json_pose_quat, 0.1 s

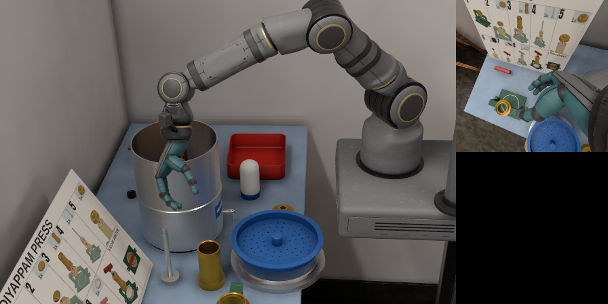R 482 247 1007, -54 59 -61, 72 -7 -70, 45, tips 13 11 104, 18 68 105, 3 68 105. Base. Camera 237 1311 1780, 12 -84 -53, -99 -11 -5
{"arm": {"position": [0.482, 0.247, 1.007], "rotation": [0.440, -0.729, -0.522, 0.052], "gripper": 0.045, "thumb": [0.013, 0.011, 0.104], "index": [0.018, 0.068, 0.105], "middle": [0.003, 0.068, 0.105]}, "base": [0.000, 0.000, 0.000]}

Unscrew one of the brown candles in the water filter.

{"arm": {"position": [0.503, 0.220, 1.027], "rotation": [0.444, -0.831, -0.330, 0.055]}}
